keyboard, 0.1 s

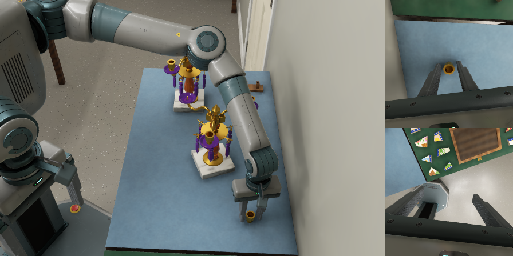R -258 642 382, 0 100 0, -50 0 -87, 128. L 180 1042 658, 0 100 0, -99 0 -14, 42. Base. Camera 1821, 0 71 71, 100 0 0

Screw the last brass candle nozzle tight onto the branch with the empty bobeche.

L> a1
